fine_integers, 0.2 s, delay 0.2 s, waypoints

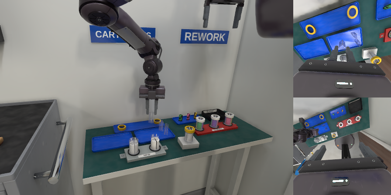R 443 30 496, 0 0 -100, 0 -100 0, 110. L 456 287 123, 1 0 -100, -13 -99 0, 25. Base. Camera -216 367 439, 94 -8 -34, -8 -100 2
44318,2995,49600,31393,-2,-31,11000,45621,28731,12325,31330,-2093,82,2477,0,0,0

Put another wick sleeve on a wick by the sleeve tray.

44385,2965,49579,31405,-3,-10,11000,44035,28289,14333,31550,-486,199,2311,26,-12,-6
